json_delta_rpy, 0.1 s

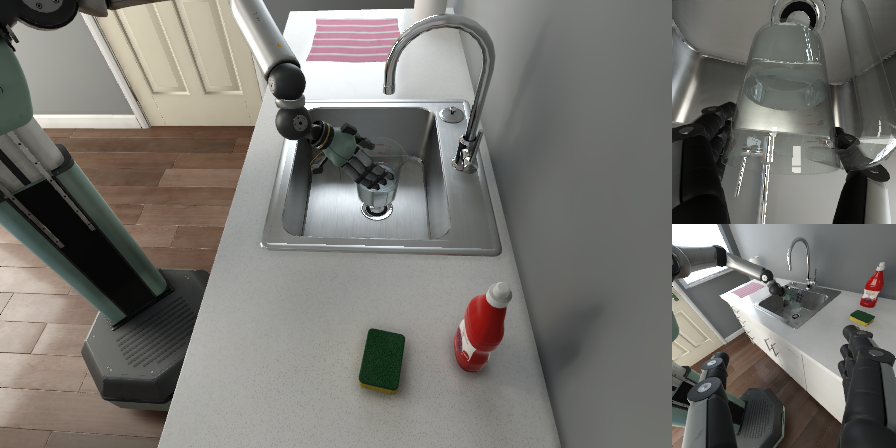R 500 -87 1248, -11 92 -37, 99 7 -12, 126, tips 0 -75 145, 23 74 147, 0 74 147, -23 74 147. L 480 669 933, 40 65 -65, -85 52 0, 109, tips 0 62 146, 23 -60 147, 0 -65 147, -23 -67 148. Camera 987 149 1608, -49 38 -78, 66 75 -5

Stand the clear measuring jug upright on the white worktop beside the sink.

{"left": {"position": {"x": 7.6, "y": -13.5, "z": 12.8}, "rotation": {"roll": -0.3, "pitch": -0.3, "yaw": -2.5}, "grip": 0.75}}
